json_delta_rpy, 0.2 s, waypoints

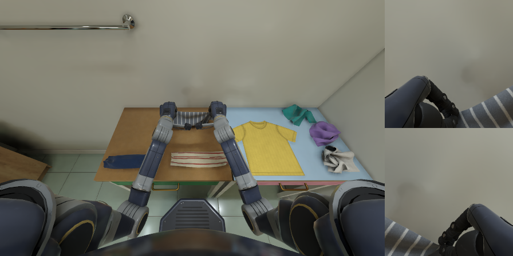R 599 -105 923, 61 7 -79, 79 -5 61, 0, tips 15 35 125, 24 45 124, 7 48 125, -10 43 56, -22 42 51. L 595 100 922, 61 -5 -79, -79 -5 -61, 0, tips 15 -37 123, 23 -46 124, 5 -50 125, -10 -43 56, -22 -42 51. Base. Head 0 54. Camera 105 0 1448, 58 0 -82, 0 -100 0

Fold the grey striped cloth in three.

{"right": {"position": {"x": 3.9, "y": -0.5, "z": -8.5}, "rotation": {"roll": 0.0, "pitch": -5.1, "yaw": -0.5}, "grip": 0.01, "thumb": {"thumb_x": 1.0, "thumb_y": 12.8, "thumb_z": -3.9}, "index": {"index_x": -1.5, "index_y": -2.8, "index_z": -1.4}, "middle": {"middle_x": -0.8, "middle_y": -4.7, "middle_z": -2.6}, "ring": {"ring_x": 0.2, "ring_y": -0.4, "ring_z": 0.0}, "little": {"little_x": 0.4, "little_y": 0.0, "little_z": -0.1}}, "left": {"position": {"x": 3.5, "y": 0.2, "z": -8.8}, "rotation": {"roll": 0.0, "pitch": -5.1, "yaw": 0.3}, "thumb": {"thumb_x": 0.2, "thumb_y": -5.5, "thumb_z": -1.7}, "index": {"index_x": -0.7, "index_y": 2.1, "index_z": -0.7}, "middle": {"middle_x": -0.1, "middle_y": 3.4, "middle_z": -1.8}, "ring": {"ring_x": -0.1, "ring_y": -0.2, "ring_z": -0.2}, "little": {"little_x": 0.3, "little_y": 0.0, "little_z": 0.0}}, "base": {"forward": 0.0, "left": 0.1, "turn_left": 0.0}, "head": {"pan": -0.1, "tilt": 0.0}}
